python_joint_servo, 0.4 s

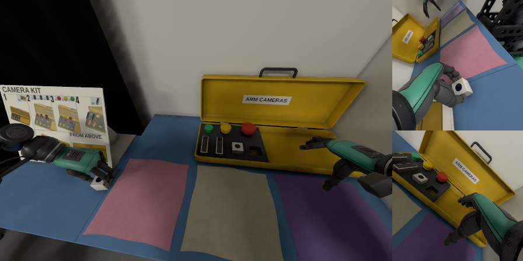R joints 2 29 23 144 42 -85 5, 438 -287 868, 21 5 -98, 96 15 21, 96, tips 15 -12 123, 21 106 124, 4 106 125, -13 107 122, -28 104 102. L joints 90 105 -93 115 125 -66 -82, 349 375 798, -1 -1 -100, -18 98 0, 36, tips 15 -20 124, 24 -71 125, 7 -71 125, -10 -40 61, -21 -40 55. Torso joints 163. Base. Head 8 30. Camera 190 13 1208, 72 12 -68, 14 -99 -3
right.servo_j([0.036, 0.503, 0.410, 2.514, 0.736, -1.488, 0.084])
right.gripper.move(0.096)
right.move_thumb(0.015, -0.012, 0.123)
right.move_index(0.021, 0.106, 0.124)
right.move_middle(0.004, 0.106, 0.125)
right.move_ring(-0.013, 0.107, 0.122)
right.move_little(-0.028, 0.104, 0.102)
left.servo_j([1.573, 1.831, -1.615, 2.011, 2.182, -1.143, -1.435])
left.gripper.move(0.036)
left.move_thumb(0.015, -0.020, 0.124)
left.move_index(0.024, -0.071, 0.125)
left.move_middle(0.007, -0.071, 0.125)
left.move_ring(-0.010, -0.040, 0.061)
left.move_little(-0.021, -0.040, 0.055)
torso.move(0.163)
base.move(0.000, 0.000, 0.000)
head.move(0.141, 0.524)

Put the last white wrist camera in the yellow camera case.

right.servo_j([0.036, 0.502, 0.411, 2.514, 0.736, -1.488, 0.084])
left.servo_j([1.580, 1.839, -1.595, 2.018, 2.185, -1.164, -1.421])
left.gripper.move(0.022)
left.move_thumb(0.017, -0.043, 0.119)
left.move_index(0.023, -0.059, 0.122)
left.move_middle(0.006, -0.060, 0.121)
left.move_ring(-0.010, -0.041, 0.057)
left.move_little(-0.021, -0.040, 0.053)
head.move(0.140, 0.525)
